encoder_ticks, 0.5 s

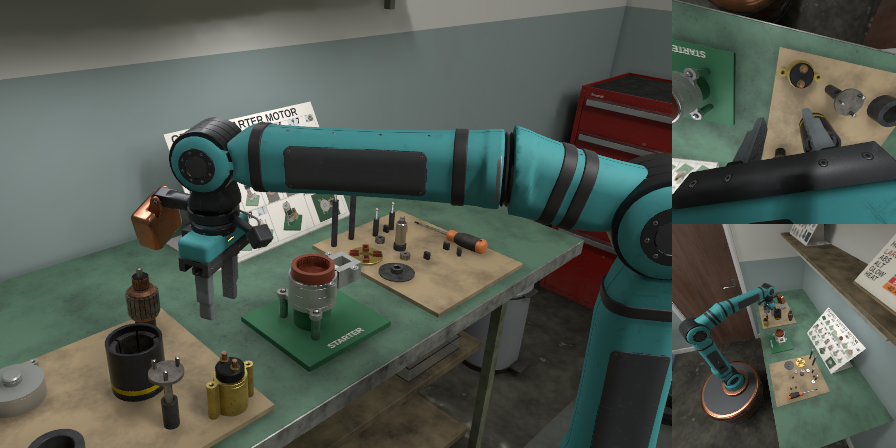R joints -24 -3 97 0 86 10, 578 227 161, 0 -1 -100, -25 97 -1, 50. Base. Camera 8 739 654, 52 -73 -44, -80 -59 4
1776,2011,3150,2043,3028,2157,50,0,0,2048

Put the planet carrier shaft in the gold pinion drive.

1675,2067,3099,2048,3020,2217,50,0,0,2048
